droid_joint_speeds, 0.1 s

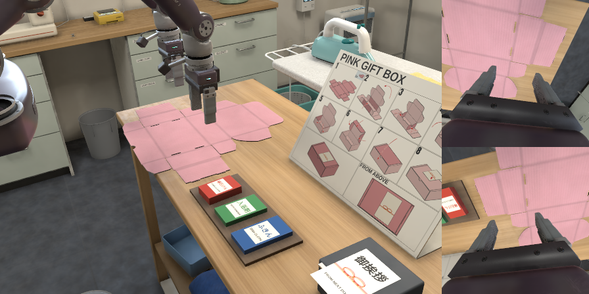R joints -12 52 13 75 3 40 13, 533 -77 130, -2 3 -100, 6 100 3, 80. L joints 2 57 10 68 3 45 -8, 569 194 132, -1 -4 -100, 7 100 -4, 78. Torso joints 786. Base. Camera 122 -992 596, 39 78 -50, 87 -48 -7

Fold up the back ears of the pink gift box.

[-0.01, 0.97, -0.27, -0.98, -0.02, 0.28, 0.04, 0.15, 0.05, 0.89, -0.22, -0.85, -0.01, 0.18, -0.03, 0.17, 0.000, 0.000, 0.000, 0.00]
